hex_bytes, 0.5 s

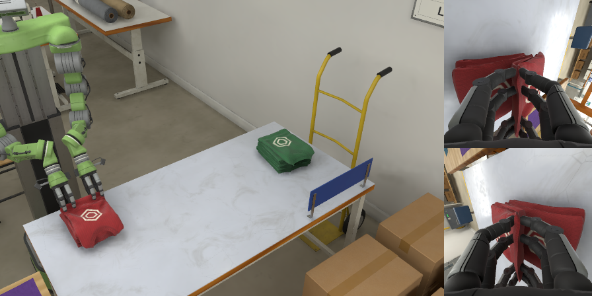R -634 1201 1323, 39 76 -52, -45 65 61, 2, tips 19 -8 148, 18 10 146, -18 9 146, -18 -10 148. L -535 1201 1396, 39 76 -52, 45 -65 -61, 1, tips 18 7 147, 18 -10 146, -18 -9 146, -18 10 148. Base. Camera 1322, 0 57 82, 100 1 0

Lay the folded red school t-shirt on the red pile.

7F7A697B97B380680FFFF8008008008008008008008008008008008007FE59A7AF84A804800FFF800800800800800800800800800800800800800800800
